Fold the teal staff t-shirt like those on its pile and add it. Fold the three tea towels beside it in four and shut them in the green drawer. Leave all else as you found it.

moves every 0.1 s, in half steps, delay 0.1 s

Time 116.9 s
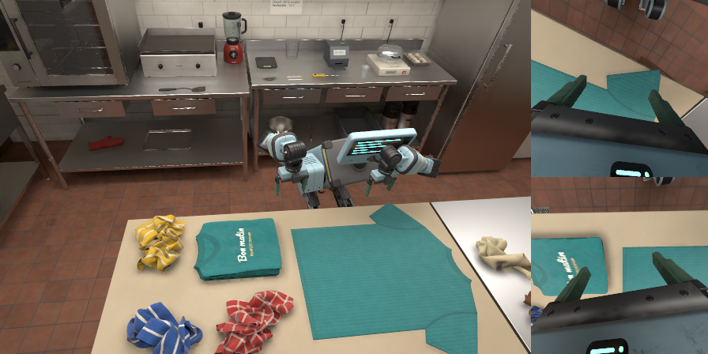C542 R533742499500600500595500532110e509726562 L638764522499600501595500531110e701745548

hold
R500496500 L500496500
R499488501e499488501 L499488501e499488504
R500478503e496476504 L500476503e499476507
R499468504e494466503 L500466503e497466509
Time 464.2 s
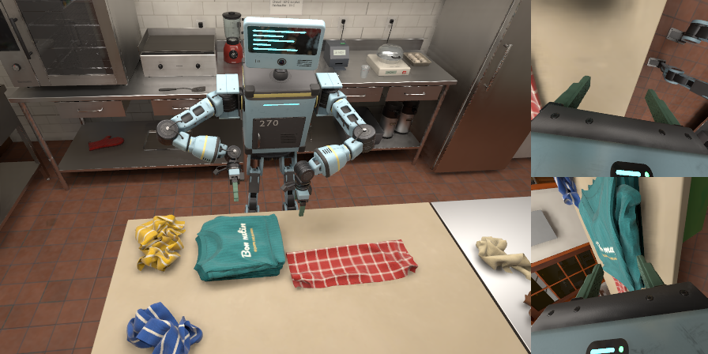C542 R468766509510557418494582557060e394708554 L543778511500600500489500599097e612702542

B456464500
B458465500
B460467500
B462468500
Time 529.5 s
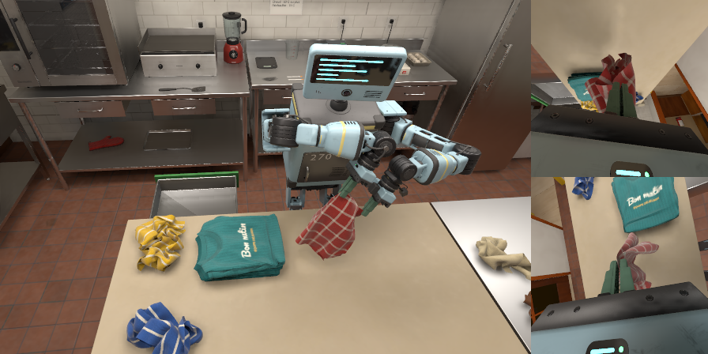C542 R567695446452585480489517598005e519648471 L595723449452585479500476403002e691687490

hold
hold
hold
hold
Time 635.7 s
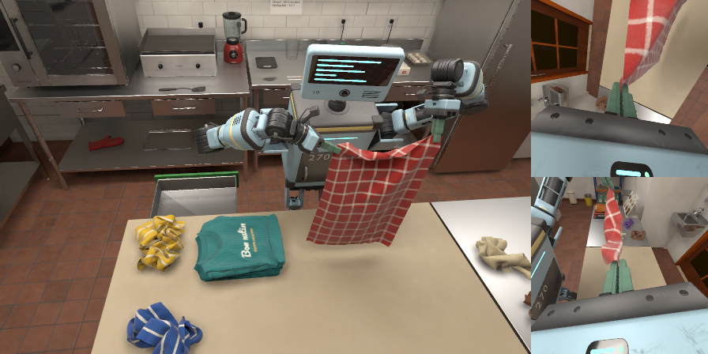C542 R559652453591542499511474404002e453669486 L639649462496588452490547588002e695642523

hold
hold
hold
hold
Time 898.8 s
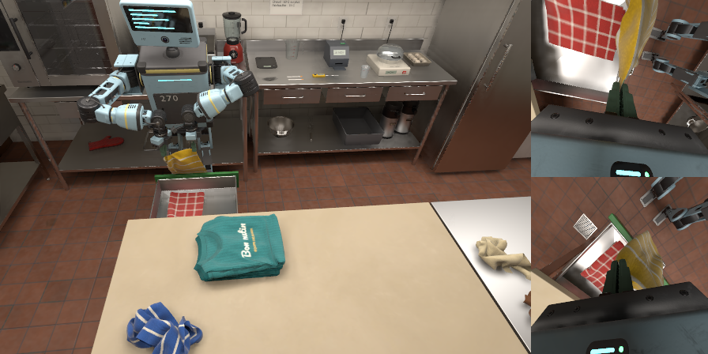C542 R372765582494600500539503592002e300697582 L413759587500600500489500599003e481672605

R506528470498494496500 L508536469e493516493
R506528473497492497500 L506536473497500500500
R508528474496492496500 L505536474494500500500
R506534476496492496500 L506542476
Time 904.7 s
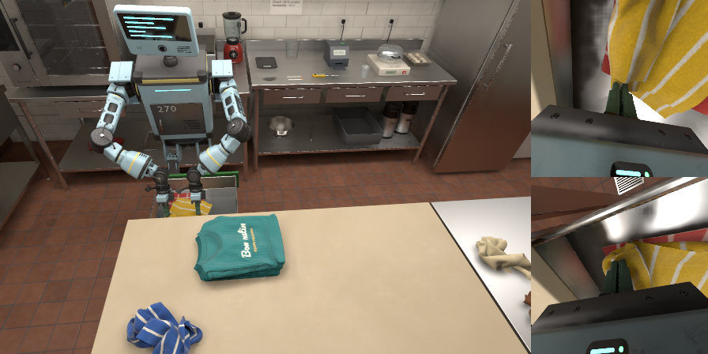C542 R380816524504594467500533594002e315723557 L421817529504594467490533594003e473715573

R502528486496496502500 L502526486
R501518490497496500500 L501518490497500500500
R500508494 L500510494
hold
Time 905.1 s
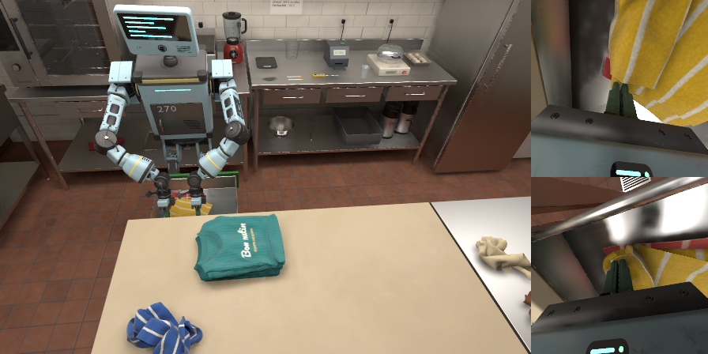C542 R380822521504593464497536593002e318727558 L422822526504593465490536593003e471720573

hold
hold
R499490501501502501500 L500488503
R497478506503504500500 L500474506503500500500
R499462510504504498500 L500458508506500500500
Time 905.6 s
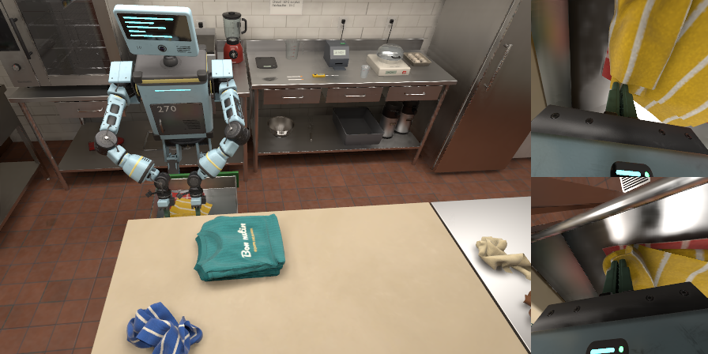C542 R380821521503594465497535594002e318727558 L421821526504593465490536593003e471719573

R498454514507506498500 L499452516507500501500
R498450514508508500500 L499446516507500501500
R496450516508506500500 L498448517508500500500
R498450517507506498500e484468490 L499448518508500500500e514458494
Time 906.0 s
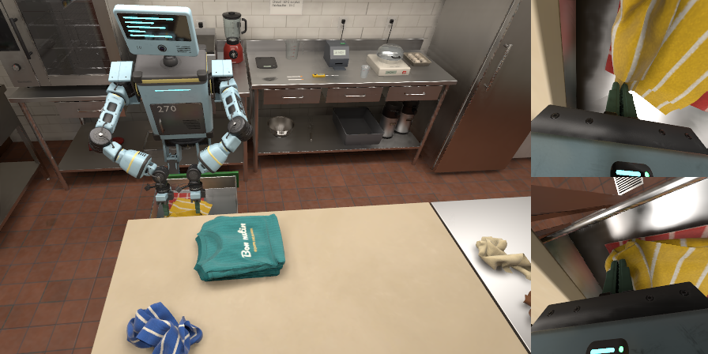C542 R380810525503595470503530595002e313720556 L421809529503595470490531595003e476710572

R498452517507508498500 L498448520507500501500e514458497
R498454520508508500500 L498446520507500501500
R498454520507508501500 L499448521508500500500
R496454521507510501500 L498450523508500500500
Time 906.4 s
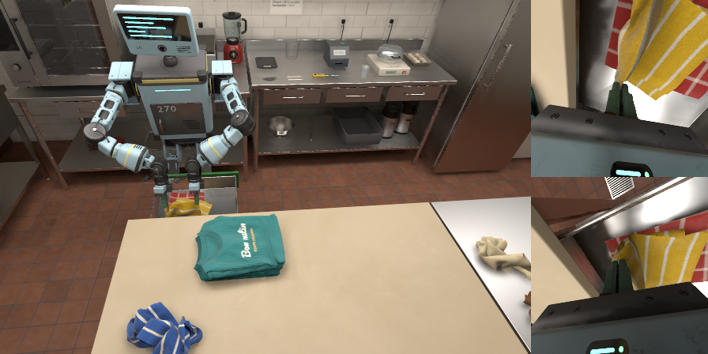C542 R380800528502597474508525596002e310715555 L421799533503597474490526596003e479703572

R496454524507510501500 L498448523507500501500
R496454524507510501500 L499450524507500501500
R498454526507510501500 L498450526507500501500
R496456527509510503500 L496450527508500500500
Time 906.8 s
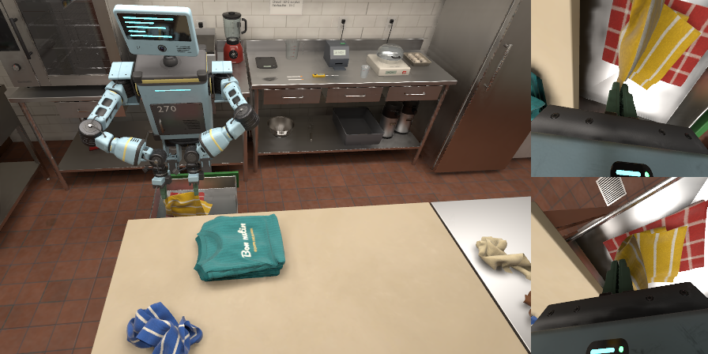C542 R379790533500598479515520597002e308710554 L420787538502598480490520597003e482696573

R496456527509510503500e497474494 L496450527508500500500
R496458527507510501500e497472494 L496450527507500501500e509464505
R496458527507510501500 L496452527507500501500
R496456527506510503500 L496450527508500500500
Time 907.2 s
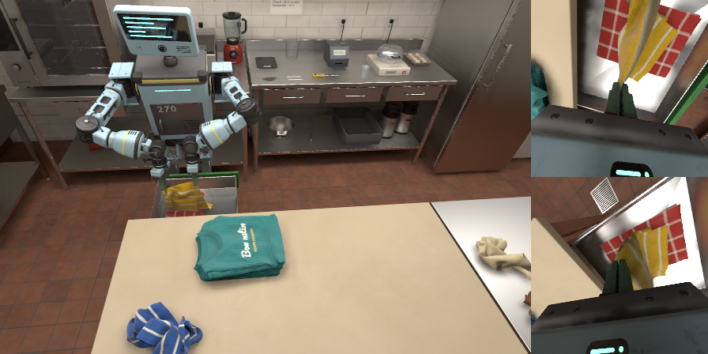C542 R378780539498599485522515596002e307705553 L420776544501599485490515598003e485689574

R495456528506510503500 L495452528508500500500
R495456528506508503500 L495452528506500500500
R496456527504506501500 L495452528504500501500
R495456528504506501500 L495450528504500501500
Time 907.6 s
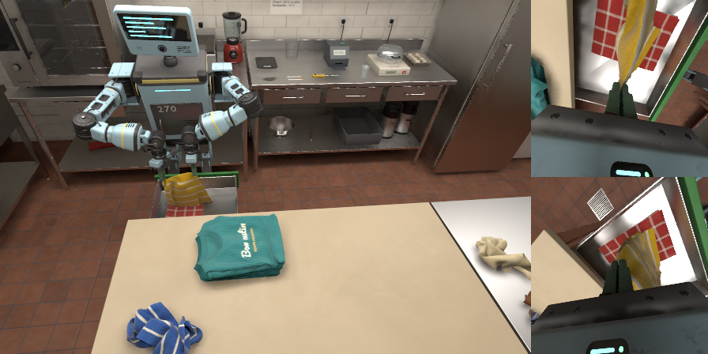C542 R378770546495599489528512595002e306700553 L419765550501600490490510599003e487682575

R495454528504506501500 L494450527506500500500
R494456530504506501500 L495452528506500500500
R492456528504506501500 L494452530504500501500e504468510
R492456528504506501500 L494454530504500501500
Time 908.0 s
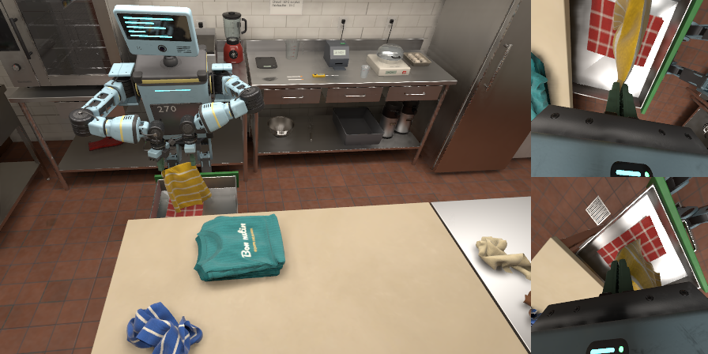C542 R377760552494600492532509594002e305696553 L418754556501600494490506599003e489677577

R494458530504506501500e499472501 L494454530506500500500
R492458531504506501500 L492454531
R494458533504506501500 L491454533504500501500
R494460536506506503500 L494456536506498500500
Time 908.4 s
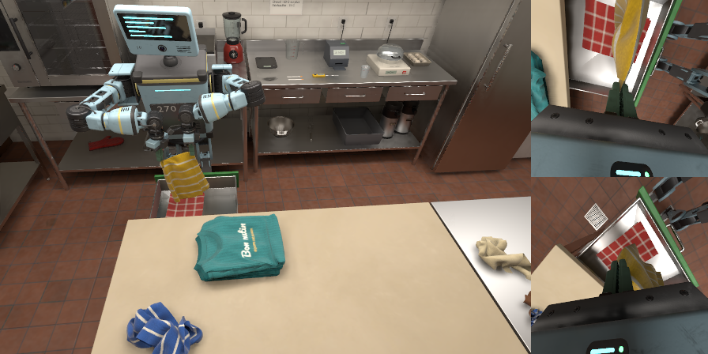C542 R375750559493600495537507593002e304690553 L416743563500600496490504599003e489670580

R492460537506506503500 L492456537506500500500
R492460537 L492460537
R493462540500504500500 L493462540
R494464541500506500500 L493464543
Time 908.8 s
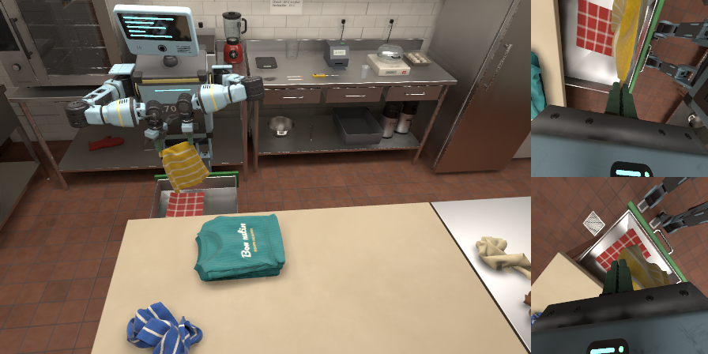C542 R374741567491600499540505592002e303686554 L414734571500600499490501599003e489665582

R493468543 L494468544e495470511
R494476536501502501500 L497476535
R496482527500502500500e504480501 L496482524
R499490513500502500500 L497490511
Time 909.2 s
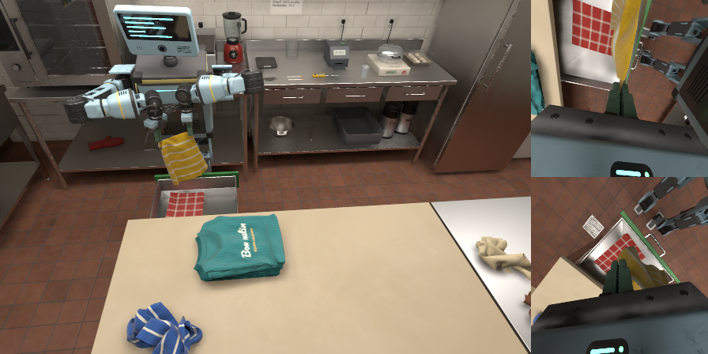C542 R372734576491600499542505590002e304681554 L413727580500600499490501599003e489659584

L499498504
hold
hold
hold
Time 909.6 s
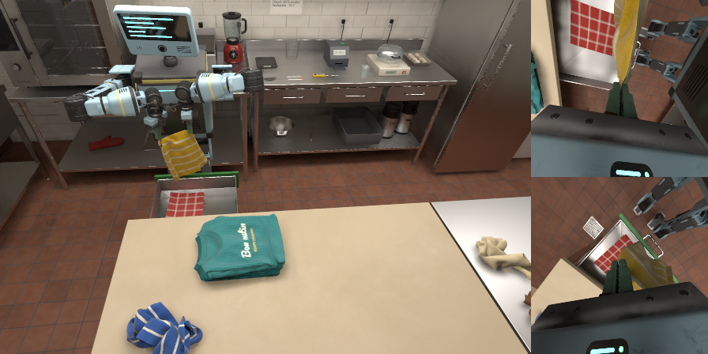C542 R372733577491600499543505590002e305679554 L413726582500600500490500599003e489658584

hold
B494500500
B481500500
B465500500
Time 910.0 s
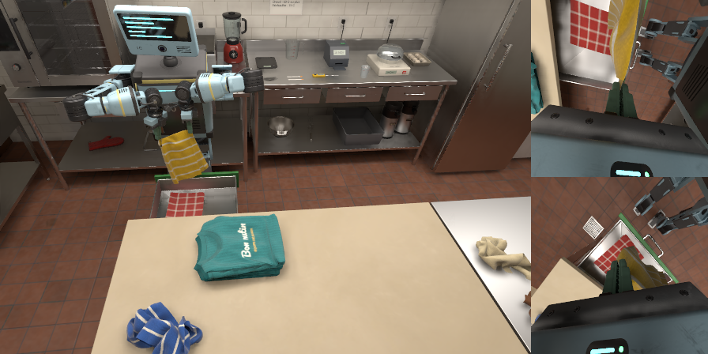C542 R372733578491600499543505590002e305679555 L413726582500600500490500599003e489658585

B453500500
B448500500
B451500500
B460500500
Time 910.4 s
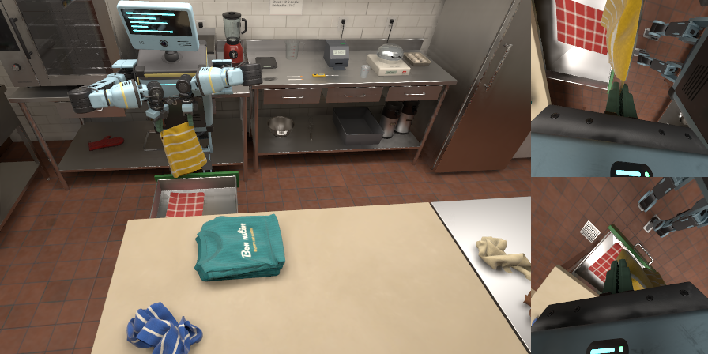C542 R369733600491600498543505590002e302679579 L410725605500600499490501599003e486658609

B474500500
hold
hold
hold
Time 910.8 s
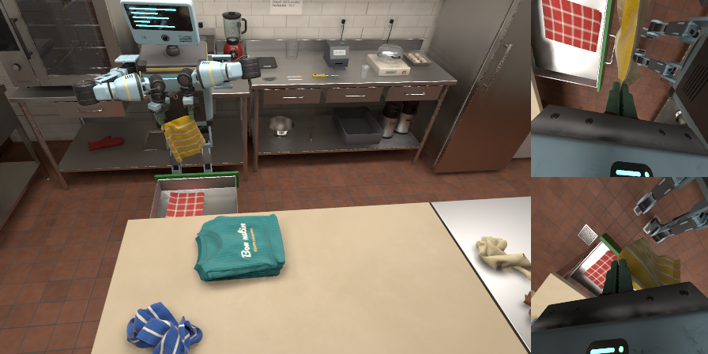C542 R368733610491600498543506590002e301679586 L409725615500600499490501599003e485658616

hold
hold
hold
hold
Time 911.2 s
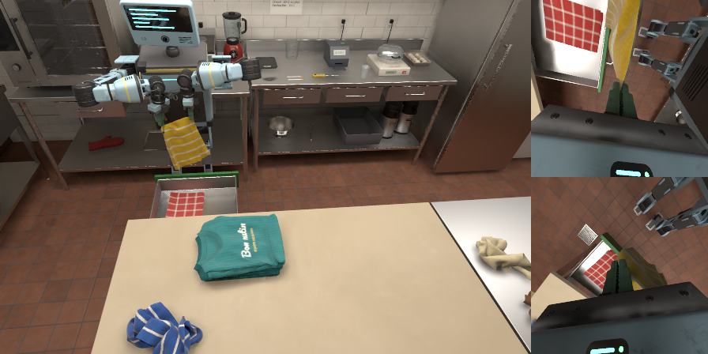C542 R368733608491600499543505590002e301679585 L409726613500600500490500599003e485658615

hold
hold
hold
hold
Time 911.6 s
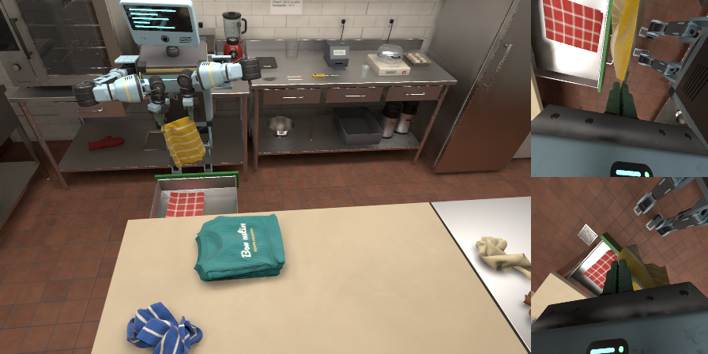C542 R368733608491600499543505590002e301679585 L409726613500600500490500599003e485658615

hold
hold
hold
hold
